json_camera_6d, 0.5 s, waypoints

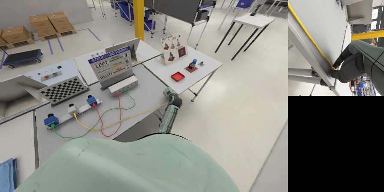R 252 -7 909, 51 12 85, -55 -72 43, 0, tips 18 44 148, 21 69 151, 8 53 80, -13 49 72. Base. Head 34 54. Camera 748, 0 -59 -81
{"arm": {"position": [0.252, -0.007, 0.909], "rotation": [-0.665, 0.685, 0.298, -0.547, -0.719, 0.429], "gripper": 0.000, "thumb": [0.018, 0.044, 0.148], "index": [0.021, 0.069, 0.151], "middle": [0.008, 0.053, 0.080], "ring": [-0.013, 0.049, 0.072]}, "base": [0.000, 0.000, 0.000], "head": [0.585, 0.942]}

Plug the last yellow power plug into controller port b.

{"arm": {"position": [0.224, -0.040, 0.882], "rotation": [-0.618, 0.745, 0.251, -0.638, -0.662, 0.394], "gripper": 0.000, "thumb": [0.020, 0.051, 0.146], "index": [0.022, 0.059, 0.148], "middle": [0.008, 0.054, 0.076], "ring": [-0.013, 0.050, 0.068]}, "base": [0.000, 0.000, 0.000], "head": [0.585, 0.942]}
